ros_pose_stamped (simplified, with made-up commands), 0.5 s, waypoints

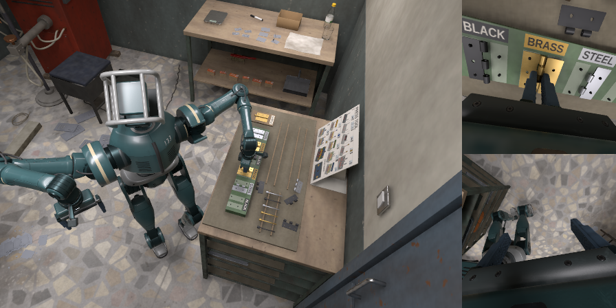R 257 -328 350, 0 0 -100, 0 -100 0, 110. L 244 408 66, 0 0 -100, 63 -77 0, 10. Base. Camera 881 -191 1317, -48 37 -79, 56 83 5
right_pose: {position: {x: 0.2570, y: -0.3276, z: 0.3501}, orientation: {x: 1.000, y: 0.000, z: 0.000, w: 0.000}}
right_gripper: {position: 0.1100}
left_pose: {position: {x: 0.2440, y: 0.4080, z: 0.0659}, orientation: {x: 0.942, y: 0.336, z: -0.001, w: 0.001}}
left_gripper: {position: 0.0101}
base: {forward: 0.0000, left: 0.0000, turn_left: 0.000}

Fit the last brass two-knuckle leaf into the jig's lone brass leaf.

left_pose: {position: {x: 0.2437, y: 0.4071, z: 0.0590}, orientation: {x: 0.942, y: 0.335, z: -0.001, w: 0.001}}
left_gripper: {position: 0.0000}
base: {forward: 0.0000, left: 0.0001, turn_left: 0.000}
